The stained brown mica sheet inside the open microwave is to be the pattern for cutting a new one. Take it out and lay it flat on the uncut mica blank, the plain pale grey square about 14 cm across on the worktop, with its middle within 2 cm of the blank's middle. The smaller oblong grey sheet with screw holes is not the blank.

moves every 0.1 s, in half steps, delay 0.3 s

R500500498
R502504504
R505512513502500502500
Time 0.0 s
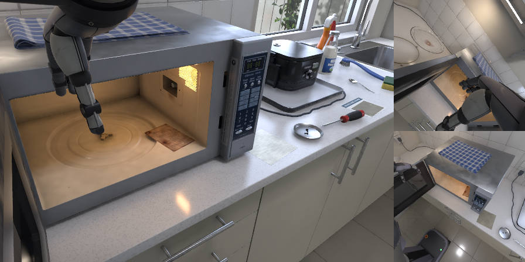C532 R470540322500600500441500581081t513490603i518589604m503590605r489590602e559499320

R511526529504498502500
R519542548506496505500
R525562569509496507500
R531578588511496509500
R536588598513494511500
R537592603513494511500
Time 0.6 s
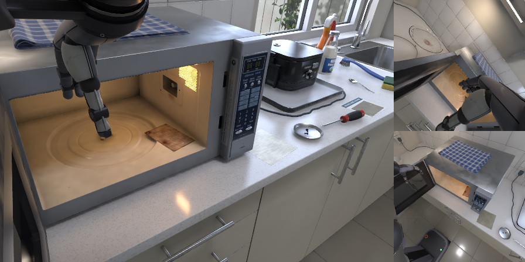C532 R472544326499600502440498580081t513490603i518589604m503590605r489590602e561500323

R539594605513492511500
R539596605513494511500
R539596605513494511500
R539596603513494511500
R539596603513494509500
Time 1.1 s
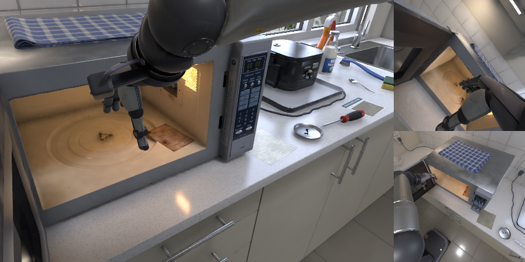C532 R478560345492599510438487578081t513490603i518589604m503590605r489590602e570504333

R539596603513494509500
R539596605513494509500
R539594605513494511500
R539594607515492512500
R539594605515492512500
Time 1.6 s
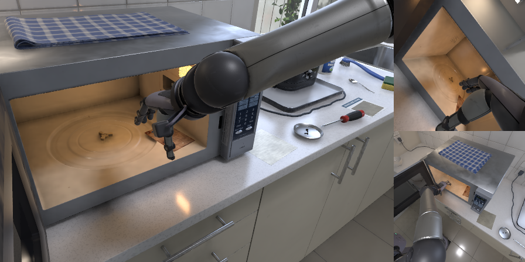C532 R485579366484597517436476573081t513490603i518589604m503590605r489590602e577512343

R538590599513494509500e539596548
R535582590513496509500
R528566573511496507500
R520550554
R513530534506498505500
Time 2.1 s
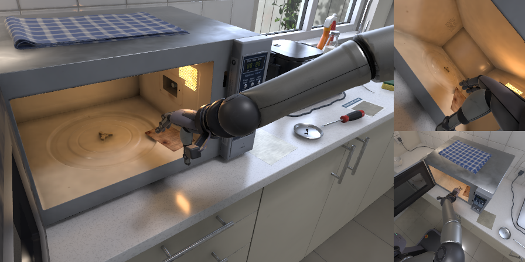C532 R492597387475594524435465568081t513490603i518589604m503590605r489590602e584528353

R506514517
hold
hold
hold
hold
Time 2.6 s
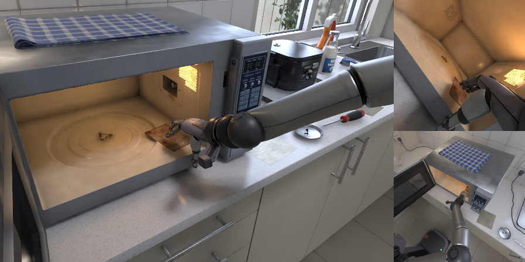C532 R496607398471591529435460565081t513490603i518589604m503590605r489590602e588539357

hold
hold
R499498494
hold
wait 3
R500500500
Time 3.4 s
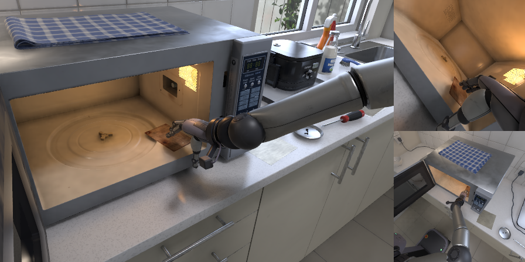C532 R496607398471591529436459565081t513490603i518589604m503590605r489590602e589539357

R500504502500498498500
R500508502
R500510504
R502512504500498500500
R502512504
R502512504500498500500
R500512502
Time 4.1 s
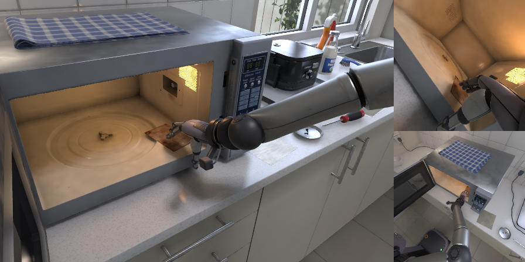C532 R496608399471591529435460564081t513490603i518589604m503590605r489590602e588540357

R500510500
R500510500
R500510498
R500510498
R498512498
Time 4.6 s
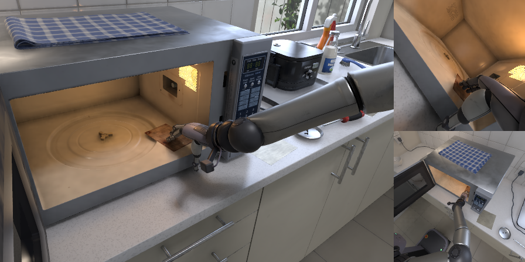C532 R497611400471592528434460564081t513490603i518589604m503590605r489590602e588542358

R498512498
R498498498
Rm500497501
hold
Ri500498501m500497501
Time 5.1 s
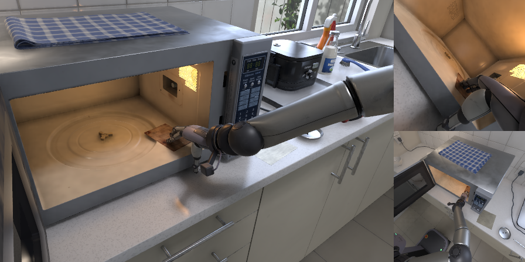C532 R497613400471591529434459563081t513490603i518590604m503592604r489590602e588543358

hold
Ri500499500
Rm500498500
R500502498m500498500
R500504498
R503504490
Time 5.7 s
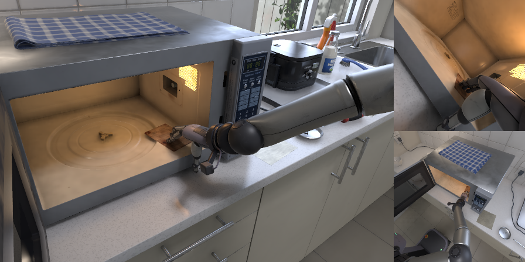C532 R497612400471591528434459563081t513490603i518589604m503590605r489590602e588543358

R508504479
R514504465m500497501
R521502452
R526502440m500496501
R529502437m500495501
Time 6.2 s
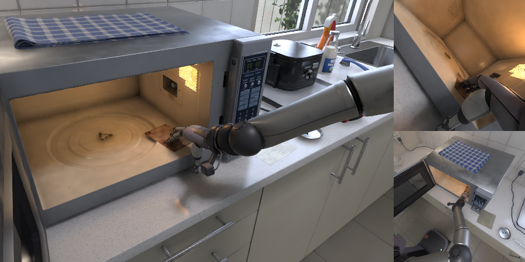C532 R497612399471591528434459563081t513490603i518590604m503591605r489590602e588543358

R528502441
R524502448m501494501
R516496463i500498500
R508490477i500496501
R503488488i500496501m500494501
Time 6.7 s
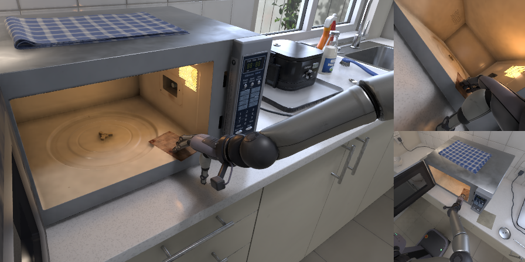C532 R502612389471591529434459563081t513490603i518590604m503591605r489590602e594543357

Ri500499501m500496501
Ri500502500
Rm500502500
Ri500502500m500504500
Rm500504499
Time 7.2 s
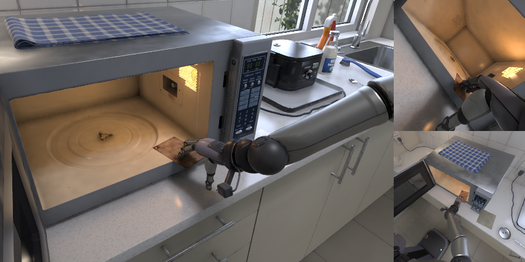C532 R504611384471591528434460563081t513490603i518586605m504586606r489590602e597541356

Rt500502501i500498501m500500499r500498500
R498498500t500504501m500500499
R496498502502500500500t500501500m500499500r500498500
R496498504504500502500t500502501i500499500m500499500r500497500
R496498504504498504500t500506502i500497501m500498501r500494500
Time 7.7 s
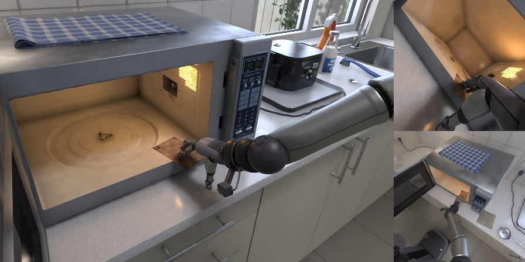C532 R504611384471592528434460564081t513490603i518587605m504588605r489589602e597541356

R498498504505498507500t500505501i500496500m500495500r500496500
R498498504507498507500i500495500m500495500r500495500
R498500504509500509500t500502500m500496500r500496500e512526503
R498500504509500511500t500503499i500496500m500495500r500495500
R498500504511498511500i500495500m500495500r500496500
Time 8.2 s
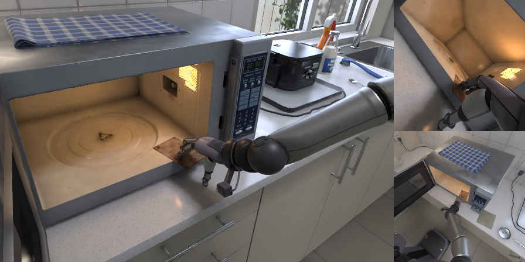C532 R503611385469590530435457562075t513497605i517583606m504585605r490583602e597542356

R500500504511498511500t500503500i500495500m500495500r500496500
R498500504513498513500t500505500i500496500m500495500r500496500
R498500504513498513500t500502500i501500500m499500500r500495500
R497500506512498515500t500506500i500498500m500499500
R500500504514498516500t500503500i500496500m500495500r500496500
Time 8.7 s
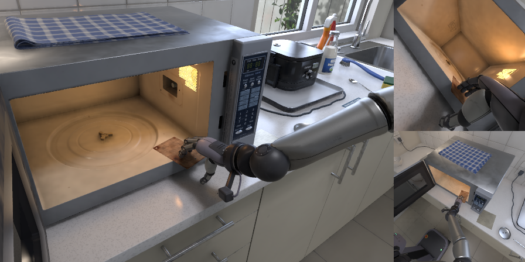C532 R503611387462586535437448558064t513501605i517576605m504578605r490576602e599547357

R500502504514498516500t500504500m500495500r500496500
R500500504514498516500t500504500i500495500m500495500r500495500
R500500504514498516500t500504500i500495500m500495500r500496500
R500498504514498516500t500504500i500495500m500495500r500495500
R500498504515498514500t500504500i500495500m500495500r500496500
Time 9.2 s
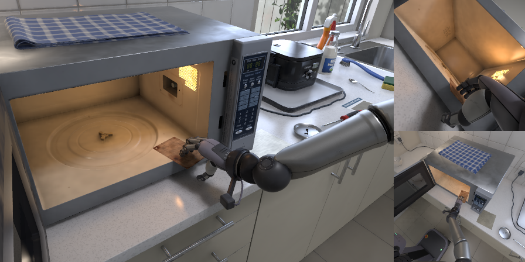C532 R502611388454578542443437553053t513506605i518572605m503572605r490570602e601552357

R500498502513498513500t500504500i500495500m500495500r500495500
R498498502513498513500t500504500i500495500m500495500r500496500
R498498502511498513500t500506500i500495500m500495500r500495500
R498496502511498511500t500504500i500495500m500495500r500496500
R498496502509498509500t500505500i500495500m500495500r500496500
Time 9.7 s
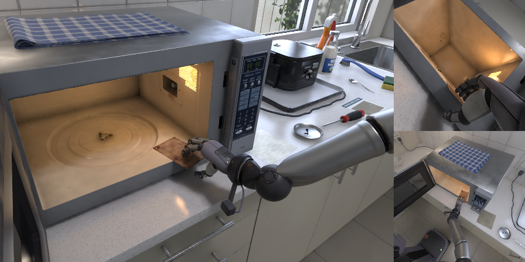C532 R502611389446569548449427546040t513512605i518564605m503565605r490563602e602557357

R498494502509498509500t500505500i500495500m500495500r500496500
R498494502507498507500t500505500i500495500m500495500r500495500
R498492502505498507500t500505500i500495500m500495500r500496500
R498492502504500504500t500505500m500496500
Rt500503500i500499500m500499500e504506498
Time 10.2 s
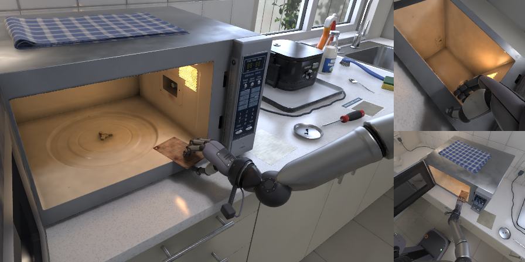C532 R502610390440561552454421540025t513519605i518556605m504557605r490556602e601559357

R498496500t500505499i500497499m500498499
Rt499502500i500500499m500499500
Ri500498500m500498500r500498500
R498498498t500501500i500500501m499500500r500496500
Rt501506498i500497499m500498499
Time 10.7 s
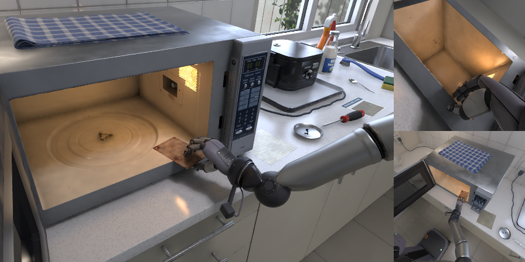C532 R502609391439559553455419538014t513526604i518551605m504553605r490553602e601560357

Rt500502500i500499500m500499500
Rt500504499i500498499
Rt500506498i500497499m500498499
Rt500499500i500501500m500501500
Rt500501500i500499500m500499500r500496500
Rt500504499i500496499m500498500
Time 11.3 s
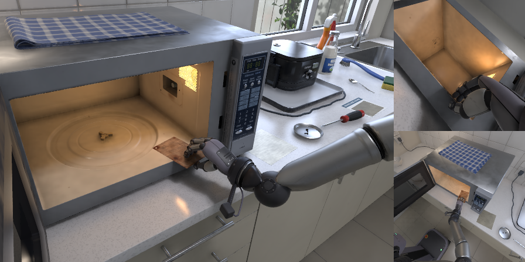C532 R502609391439559553455419538008t513529604i518549605m503551605r490549602e601560357

Rt501509497m500497499r500501500
Ri500496499r500498499
R500498498
R500498498t500505499i499495499m500497499r500498499
R500496498i499495498
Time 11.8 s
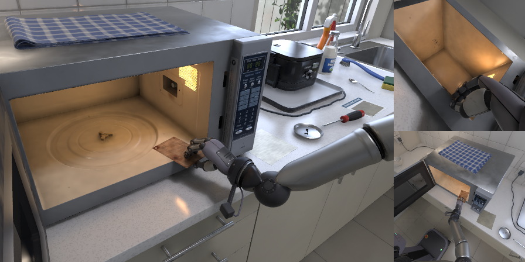C532 R502609391439559553456419538004t513532603i518548604m503549605r490547602e601560357

R498494498
R500486496i500495498m500497499
R503476494
R505456490
R510436485t500505498
R512418479
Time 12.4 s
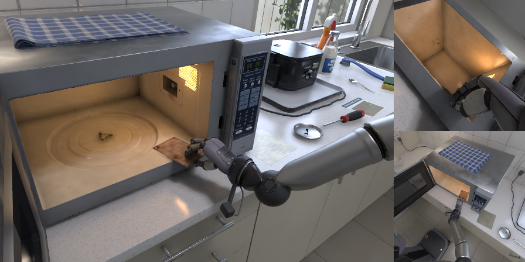C532 R502608391439559553456419538002t513534603i517548604m503549605r490547602e602560357

R512410477i500496499
R512418479
R508436483
R505458488
Ri500496498
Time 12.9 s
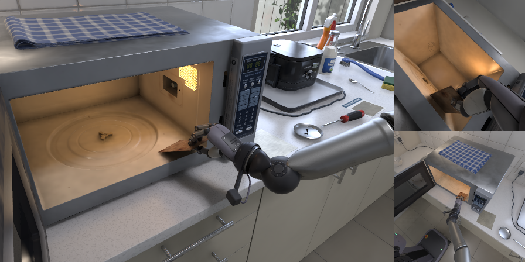C532 R504596388439559553455419539000t513536602i517546604m503547604r490546601e608555355

hold
hold
hold
R505492490500500498500
R516486482496500496500
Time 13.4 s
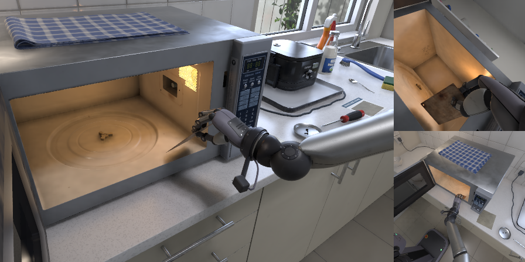C532 R505588386439559553455419539000t513536602i518545604m503547604r490546601e612553353

R538478468493502493500t500503500
R561474460489504489500
R588472463485504486500
R609476473486506484500t501504499m500499500
R623484493486506484500i499496499
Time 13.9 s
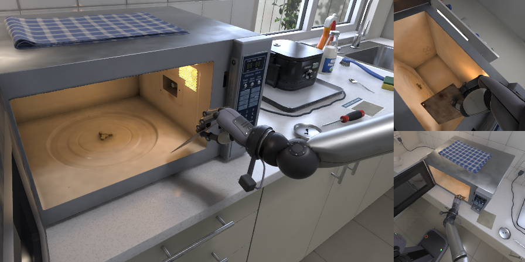C532 R508586384441561552454421540000t513536603i518545604m503547604r490546601e615552351

R629494514487506487500e602590374
R627502538491506487500i499495499m500498500r500499499
R627508558493506487500
R623512575495508487500t500504498i500494498r500501500
R617514587497508488500t500505498
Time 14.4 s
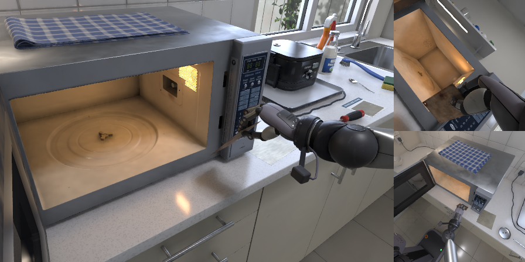C532 R531583382450572548448430550000t513536603i517546604m503546604r490546601e636563333

R608516598497508490500
R597518607499508492500m501498499
R574522616499508494500
R548524620498508496500
R516528612m500498499
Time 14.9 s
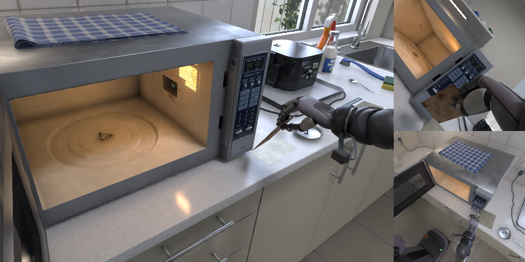C532 R554586397458577547445436555000t513536603i517545605m503546605r490547601e644566319

R491528600498506500500
R478524576498504502500
R474518554
R481510530
R489504513500502500500
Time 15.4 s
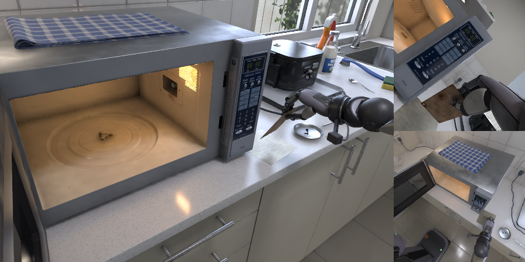C532 R561592419461579548446438558000t513536603i517545605m504546604r490547601e640560328

hold
hold
hold
R498498498
R496500500t501504499
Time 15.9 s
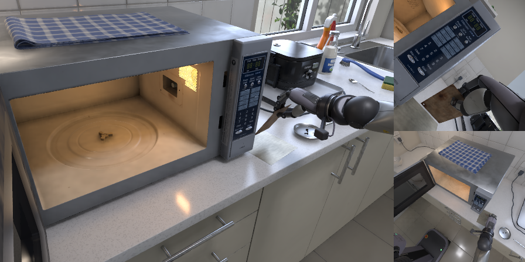C532 R558594424461579548447438559000t513536603i517545605m504546604r490547601e635560335

R489506505500502500500t501503500i500496499r500501500
R482514514500504500500t501502500i500497499
R473522523500506502500
R467526529500506502500r500501501
R469526523
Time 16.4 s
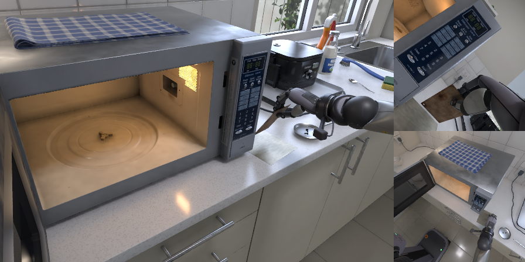C532 R558594425461579548448439559000t513535604i518545605m504546604r490547601e635560335

R478522518
R487518509t500502499
R494518503r500499500
R503518494500502500500i500498499
R510518485
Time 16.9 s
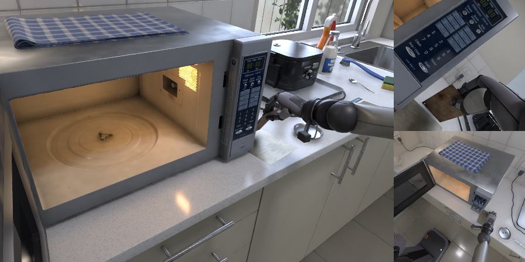C532 R553599430462579549450438561000t513535604i518545605m504545604r490549602e630561340

R517522476
R521526470r500499500
R523534468
R521538468t500502500m500499500
R517534476t500501500i500499500
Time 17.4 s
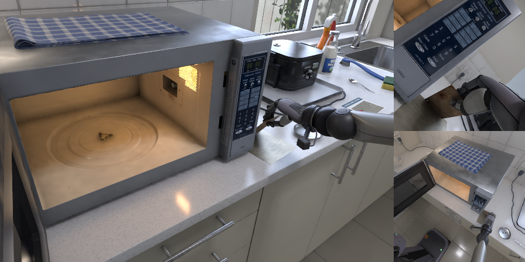C532 R554603428463579549451438561000t513535603i518545605m504545604r490548602e630562340

R508526481t500499500i500501500m500501500r500502500
R505522488t500498500i500502500m500502500r500503500
R503520490t500501500i500499500m500500499r500501500
R503520490t500500499i500501500m500501500r500501500
R503520490t500498499i500503500m500503500r500504500
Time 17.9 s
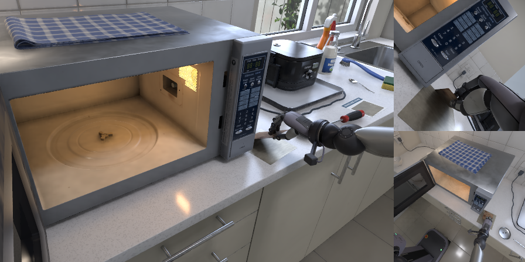C532 R558610423463579549451438561000t513533604i518546605m504546605r490548602e633562337

R505518490t500487500i500513500m500512501r500509500
R505516488t500492500i500507500m500507500r500503500
R507512489t500488501i500511500m500511501r500509500
R507508487i500507500m500507500r500507500
Rr500507500
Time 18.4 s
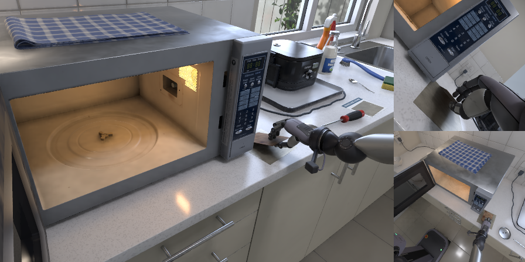C532 R559614422462579549451438561015t513526604i518554605m504553605r490555602e633562337

hold
hold
R498500498t500499500
hold
hold
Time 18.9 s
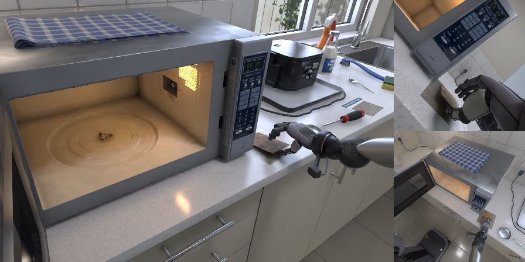C532 R560615420462579549451438561032t513517605i518562605m504562605r490562602e634562336

R503498494t500497500i500503500m500503500r500503500
R507496489t500496500i500504500m500504500r500504500
R512492481t500495500i500505500m500505500r500505500
R515484475
R519474470t500494500i500505500m500505500r500505500
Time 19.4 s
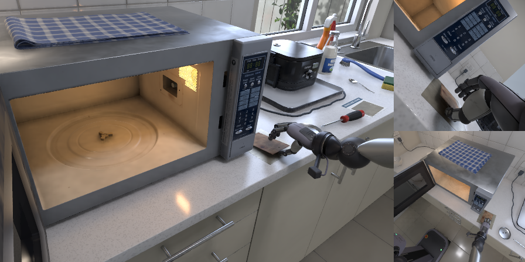C532 R561616420462579549451438561036t513515605i518564605m503563605r490564602e634562336

R524462466t500496500i500503500m500503500r500503500
R528444461500498500500t500492500i500507500m500508500r500507500
R531428455t500497500i500503500m500503500r500503500
R535412451t500491500i500509500m500509500r500509500
R536404449t500496500i500504500m500504500r500504500
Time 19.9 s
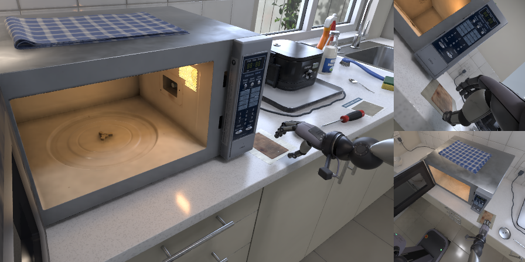C532 R564612415463579549451438561049t512509605i518570605m503570605r489570602e637559332

R529414457t500491500i500508500m500509500r500509500
R520432466
R510458481
hold
hold
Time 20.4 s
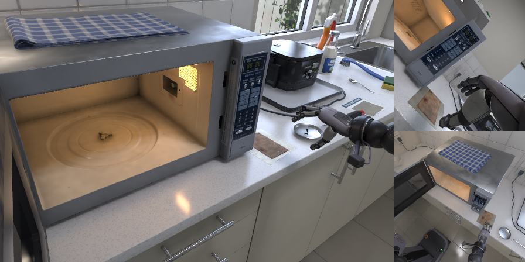C532 R572596406462579549450438561070t512498605i518580605m503580605r489581603e644551319

hold
hold
hold
hold
hold
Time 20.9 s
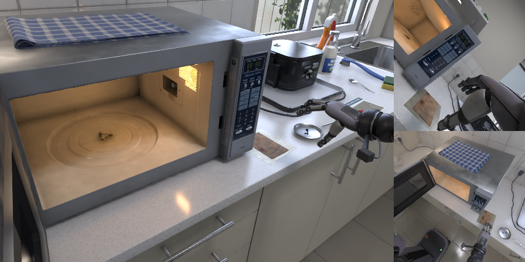C532 R573592405462579549450438561075t512495605i518583605m503583605r489584602e645548315

hold
hold
hold
hold
hold
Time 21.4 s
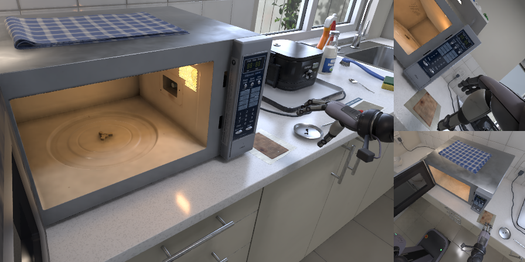C532 R573592405462579549450438561075t512495605i518583605m503583605r489584602e645548315

done
